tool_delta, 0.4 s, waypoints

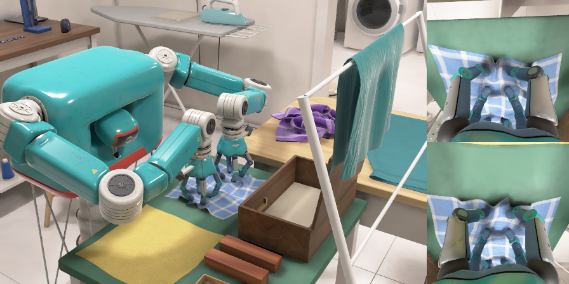R -42 726 1161, 0 100 1, -17 -1 99, 42, tips 0 -28 122, 26 0 122, 0 27 122, -26 0 122. L 45 726 1276, 0 100 0, 99 0 17, 40, tips 0 28 121, 26 0 121, 0 -26 122, -25 0 122. Base. Camera 737, -1 44 90, 100 1 0

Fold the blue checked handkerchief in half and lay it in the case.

R500507477500501501539t500482502i521500501m500519501r479500501 L498496478500500500543t500519502i522500502m500479501r477500502 B500500500
